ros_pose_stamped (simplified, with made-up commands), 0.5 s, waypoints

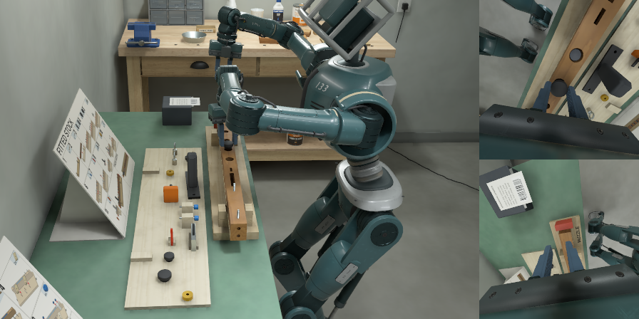R 373 -370 1082, 11 7 -99, -99 0 -11, 26. L 371 -37 990, -2 1 -100, 97 26 -2, 31. Base. Camera 489 1491 1733, -9 -88 -47, -100 8 3
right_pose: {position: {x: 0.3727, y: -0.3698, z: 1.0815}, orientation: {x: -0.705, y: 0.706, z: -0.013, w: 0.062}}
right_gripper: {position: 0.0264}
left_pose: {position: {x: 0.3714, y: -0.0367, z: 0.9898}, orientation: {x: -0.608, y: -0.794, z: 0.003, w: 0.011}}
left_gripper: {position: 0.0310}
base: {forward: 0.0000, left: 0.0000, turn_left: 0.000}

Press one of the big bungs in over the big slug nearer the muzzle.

right_pose: {position: {x: 0.3730, y: -0.3692, z: 1.0806}, orientation: {x: -0.707, y: 0.705, z: -0.012, w: 0.060}}
left_pose: {position: {x: 0.3714, y: -0.0367, z: 0.9818}, orientation: {x: -0.608, y: -0.793, z: 0.003, w: 0.010}}
left_gripper: {position: 0.0000}
base: {forward: 0.0000, left: -0.0001, turn_left: 0.000}
